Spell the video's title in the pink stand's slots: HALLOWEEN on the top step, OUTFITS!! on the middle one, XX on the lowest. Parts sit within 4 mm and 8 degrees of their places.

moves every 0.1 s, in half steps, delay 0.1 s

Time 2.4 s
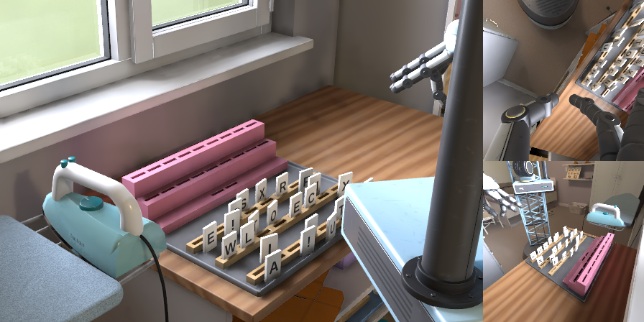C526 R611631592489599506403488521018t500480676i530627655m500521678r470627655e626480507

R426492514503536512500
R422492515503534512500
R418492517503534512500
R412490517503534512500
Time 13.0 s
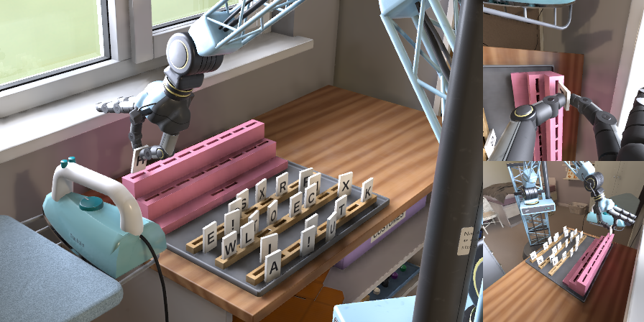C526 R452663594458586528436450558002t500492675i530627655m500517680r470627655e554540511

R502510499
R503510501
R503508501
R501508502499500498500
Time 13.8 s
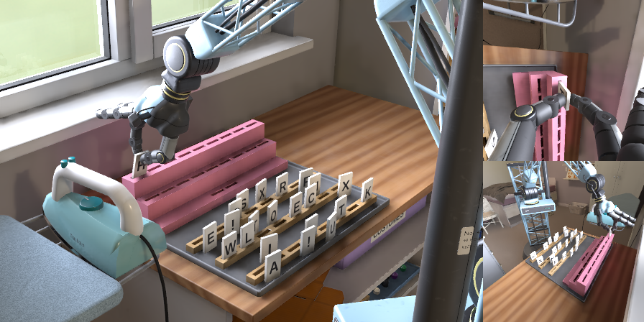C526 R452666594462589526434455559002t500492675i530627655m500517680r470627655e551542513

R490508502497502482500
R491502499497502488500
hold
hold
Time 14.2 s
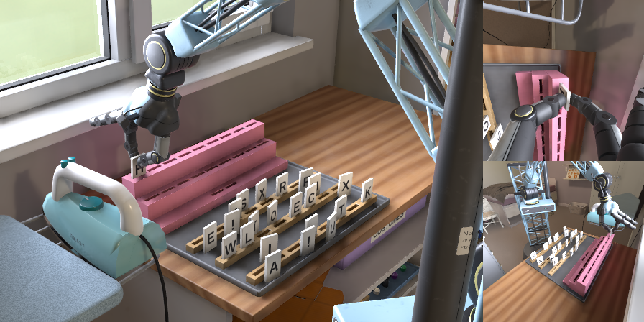C526 R449667594472593523430464561002t500492675i530627655m500517680r470627655e544545512

hold
Rt500490500m500503500
Rt500492499m500505500
Rt500493498m500506500
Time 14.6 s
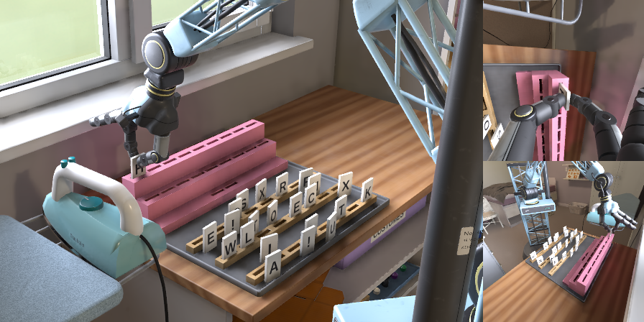C526 R449667594472593523430464561004t500491675i530627655m500518680r470627655e544545511

Rt500492500m500503500
Rt500494501m500500499
Rt500496502m500498499
hold
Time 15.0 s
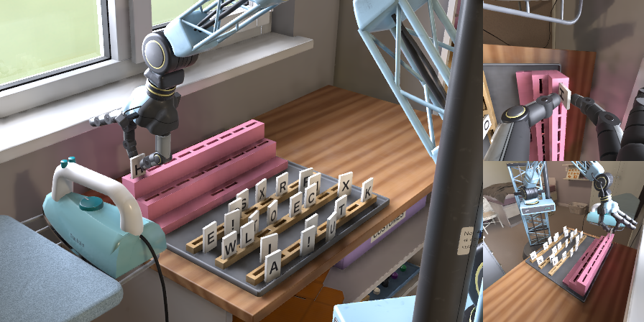C526 R450667594472593524430464561017t500482674i530627655m500522679r470627655e544545511

Rt500499501
hold
hold
R500486500
R506472498
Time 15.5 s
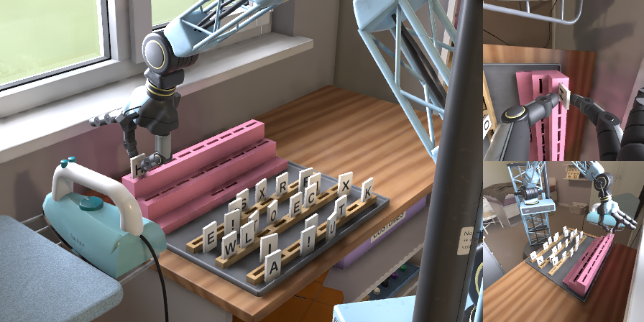C526 R450667594472593524430464561018t500480676i530627655m500521679r470627655e544545511

R525462481
R547466463
R566478446499500498500
R579494435
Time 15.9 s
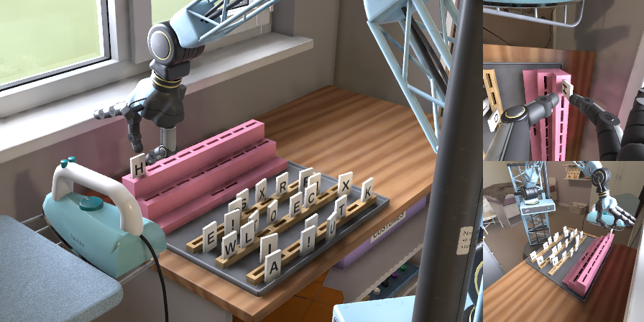C526 R454661591472593524430463561018t500480676i530627655m500521679r470627655e548540507

R584510430497504497500
R585514430497506497500
R584518432496506495500
R584522432495506493500
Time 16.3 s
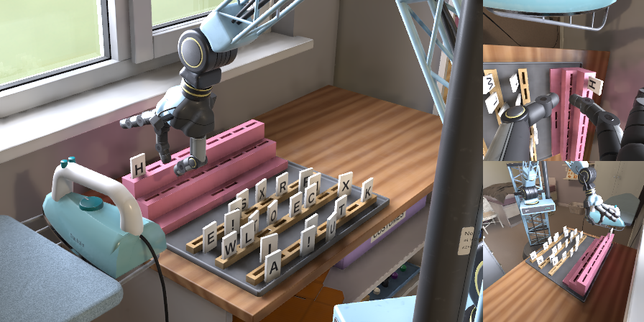C526 R471662577474594524431465563018t500480676i530627655m500521679r470627655e558530497

R584524432495506493500
R584526430496506495500
R583526433496506495500
R583528433496506495500
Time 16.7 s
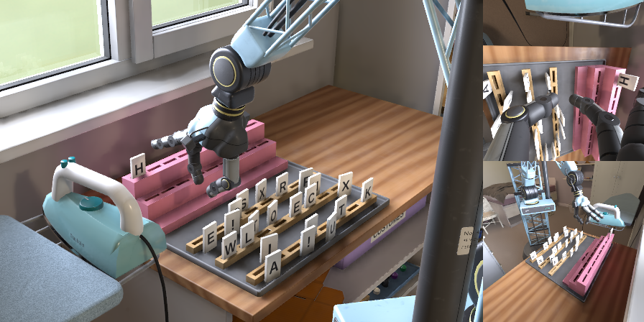C526 R488667563477595522432468566018t500480676i530627655m500521679r470627655e565523488

R583532433496504495500
R583532433496504495500
R580532436
R573534441
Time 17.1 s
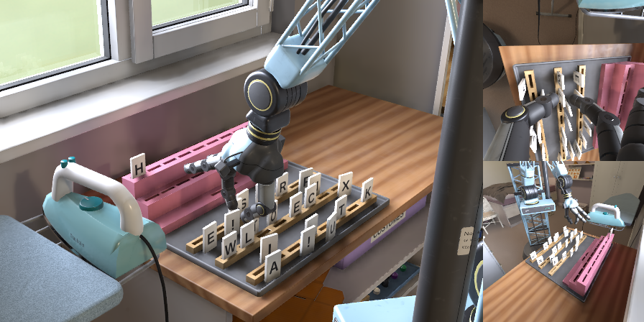C526 R505673549480596521434471569018t500480676i530627655m500521679r470627655e572519481

R562532450
R549528462
R531522476
R516518487
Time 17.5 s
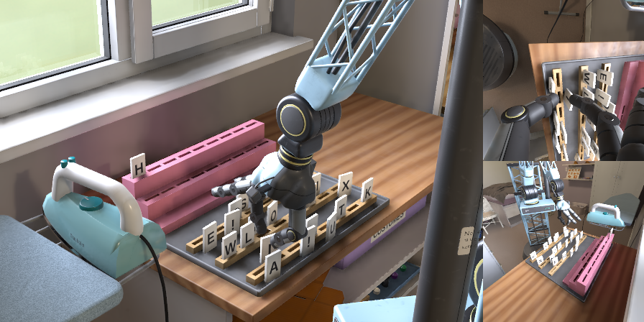C526 R518679538481596521434472570018t500480676i530627655m500521679r470627655e575517477

R507512495
R501504497
hold
hold
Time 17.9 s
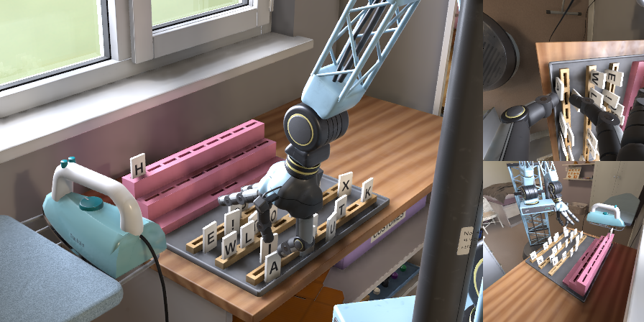C526 R521682537481596521434472570018t500480676i530627655m500521679r470627655e575517478

hold
hold
R498508501498502501500
R496518500
R496528502498502501500
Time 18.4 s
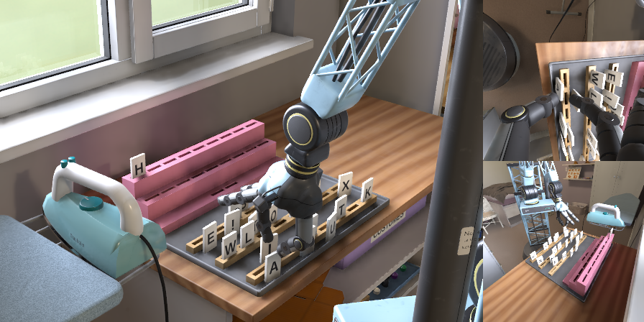C526 R520682536481596520435472570018t500480676i530627655m500521679r470627655e575517479

R497532499500502500500
R500528500
R502520499
R502510499
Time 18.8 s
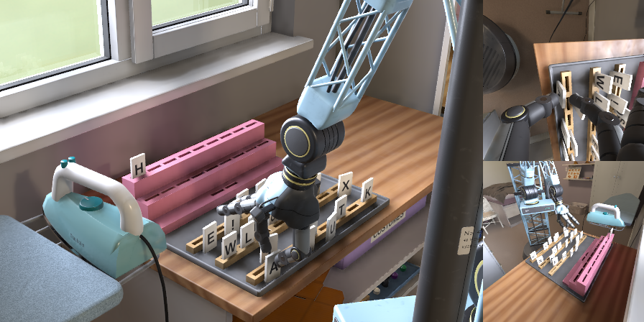C526 R520688537481596520435473571018t500480676i530627655m500521679r470627655e570520483

hold
hold
hold
Rt500512498m500493500
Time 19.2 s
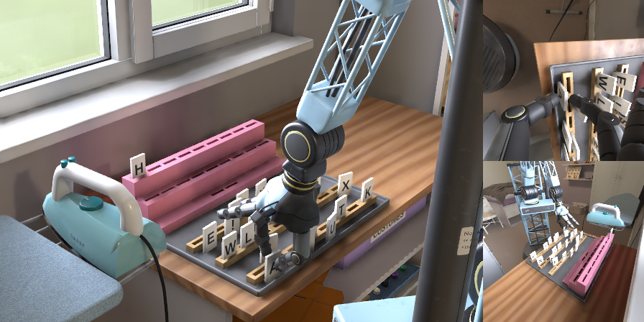C526 R520690536481596520436473571018t500480676i530627655m500521679r470627655e569521484

Rm500492499
Rm500491498
Rm500492498
Rt500507499m500490497
